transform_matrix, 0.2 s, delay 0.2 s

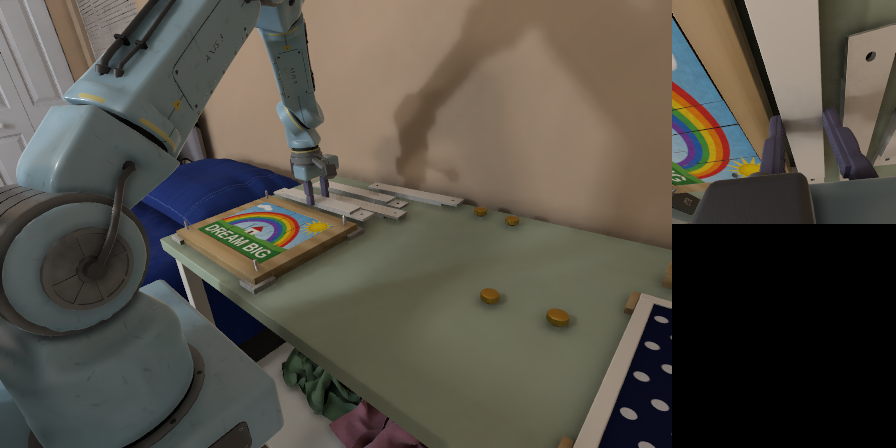R 543 245 37, 0 0 -100, 100 1 0, 35. Base. Camera 46 -381 341, 60 67 -42, 71 -70 -10
matrix: -0.013 1.000 -0.001 0.543 1.000 0.013 -0.003 0.245 -0.003 -0.001 -1.000 0.037; gripper: 0.035
base: 0.000 0.000 0.000

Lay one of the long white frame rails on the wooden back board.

matrix: -0.014 1.000 -0.001 0.524 1.000 0.014 -0.004 0.246 -0.004 -0.002 -1.000 0.093; gripper: 0.025
